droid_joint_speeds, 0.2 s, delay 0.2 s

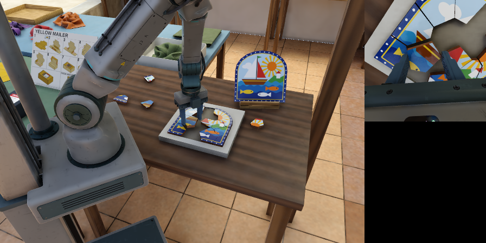R joints 20 39 41 132 -60 29 -21, 411 98 54, 0 0 -100, 100 2 0, 55. Torso joints 609. Base. Camera 65 -648 690, 30 73 -62, 91 -41 -3

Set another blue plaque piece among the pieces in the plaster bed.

[-0.06, 0.04, -0.08, 0.00, -0.09, -0.05, 0.08, 0.59, 0.000, 0.000, 0.000, 0.00]
